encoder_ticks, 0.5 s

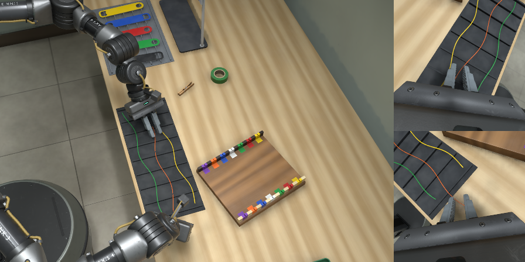R joints 51 70 -49 92 -66 4 -122, 539 -460 816, 36 40 -84, 74 -67 0, 21. L joints 82 0 -93 70 -50 -1 -100, 587 -137 819, 12 -56 -82, -98 -22 1, 17. Torso joints 644. Camera 344 -1014 2090, 24 53 -81, 92 -39 2
2628,2840,1490,3093,1297,2099,662,21,2982,2052,995,2842,1479,2042,911,17,644

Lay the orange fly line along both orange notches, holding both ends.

2626,2842,1490,3095,1299,2099,664,0,2982,2051,995,2842,1479,2042,910,0,644
